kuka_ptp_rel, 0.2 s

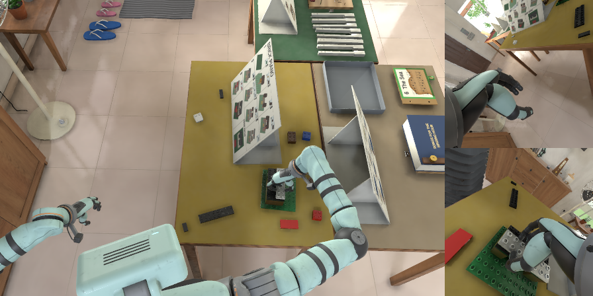R joints 24 77 -13 86 140 -100 -32, 426 -437 844, -21 -4 -98, 34 93 -11, 17, tips 14 18 91, 15 57 92, 6 37 57. L joints 52 80 -41 132 86 -69 52, 448 201 917, 0 0 -100, -82 57 0, 39, tips 12 -13 104, 18 -65 105, 3 -65 105. Torso joints 197. Base. Camera -40 -119 2014, 50 -11 -86, -22 -98 0

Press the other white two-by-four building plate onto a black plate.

R: PTP_REL {A1 -2.86, A2 0.17, A3 2.40, A4 2.82, A5 -3.52, A6 3.61, A7 -1.49}
R: GRIP(13.1)
L: PTP_REL {A1 0.02, A2 -0.04, A3 -0.02, A4 -0.05, A5 0.01, A6 -0.02, A7 -0.02}
L: GRIP(39.2)
